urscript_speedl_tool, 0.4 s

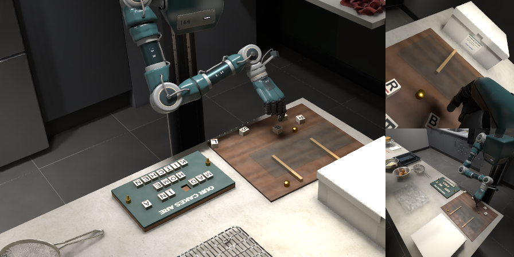R 198 1190 1775, 1 100 0, 61 -1 -79, 25, tips 15 19 124, 15 75 126, 6 44 74, -10 41 66, -22 39 60. Base. Camera 1268, -4 57 82, 100 7 0

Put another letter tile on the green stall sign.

speedl(in_tool([0.012, 0.022, 0.082, 0.00, 0.00, 0.00]), a=5)
rq_move(188)
set_thumb([0.000, 0.000, 0.000])
set_index([0.000, 0.000, 0.000])
set_middle([0.000, 0.000, 0.000])
set_ring([0.000, 0.000, 0.000])
set_little([0.000, 0.000, 0.000])
set_base([0.000, 0.000, 0.000])
